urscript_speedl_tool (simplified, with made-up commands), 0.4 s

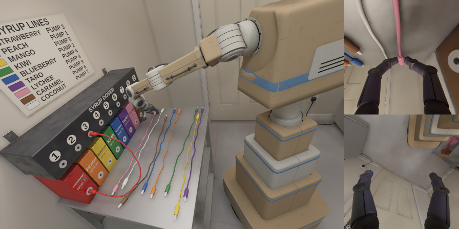R 696 324 954, 0 100 0, -97 0 -25, 126, tips 0 -74 146, 0 74 147. L -254 583 887, 15 81 57, -97 0 25, 10, tips 0 13 146, 0 -14 146. Base. Camera 609, -13 57 81, 98 22 0

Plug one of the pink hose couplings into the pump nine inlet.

right: speedl(in_tool([0.000, 0.000, 0.000, 0.00, 0.00, 0.00]), a=5)
right: rq_move(0)
right: set_thumb([0.000, 0.000, 0.000])
right: set_index([0.000, 0.000, 0.000])
left: speedl(in_tool([-0.014, -0.009, -0.025, -0.02, -0.01, -0.07]), a=5)
left: rq_move(255)
left: set_thumb([0.000, -0.020, -0.011])
left: set_index([0.000, 0.027, -0.016])
set_base([0.000, 0.000, 0.000])
